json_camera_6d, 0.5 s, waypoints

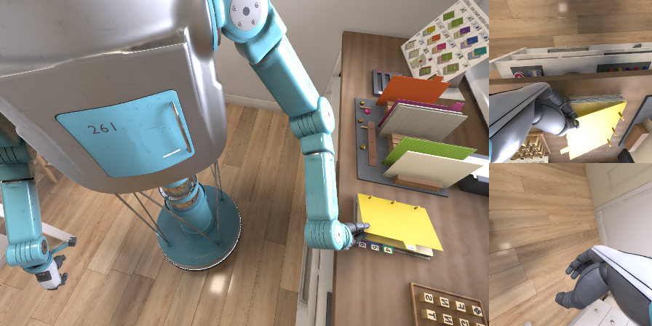R -625 359 776, -36 12 92, 6 99 -10, 40, tips 15 19 125, 21 74 125, 4 75 126. L 347 187 658, 91 -23 33, 5 -75 -65, 0, tips 13 -40 124, 18 -52 125, 4 -53 125. Base. Camera 1464, 0 -55 -84
{"right": {"position": [-0.625, 0.359, 0.776], "rotation": [0.930, -0.024, 0.367, 0.065, 0.993, -0.100], "gripper": 0.040, "thumb": [0.015, 0.019, 0.125], "index": [0.021, 0.074, 0.125], "middle": [0.004, 0.075, 0.126]}, "left": {"position": [0.347, 0.187, 0.658], "rotation": [-0.401, -0.615, 0.679, 0.052, -0.755, -0.654], "gripper": 0.000, "thumb": [0.013, -0.040, 0.124], "index": [0.018, -0.052, 0.125], "middle": [0.004, -0.053, 0.125]}, "base": [0.000, 0.000, 0.000]}

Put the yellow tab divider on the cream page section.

{"right": {"position": [-0.625, 0.359, 0.776], "rotation": [0.930, -0.024, 0.367, 0.065, 0.993, -0.100], "gripper": 0.041, "thumb": [0.015, 0.019, 0.125], "index": [0.021, 0.074, 0.126], "middle": [0.004, 0.075, 0.126]}, "left": {"position": [0.347, 0.187, 0.658], "rotation": [-0.401, -0.615, 0.679, 0.051, -0.755, -0.654], "gripper": 0.010, "thumb": [0.014, -0.034, 0.124], "index": [0.019, -0.059, 0.125], "middle": [0.004, -0.060, 0.125]}, "base": [0.000, 0.000, 0.000]}
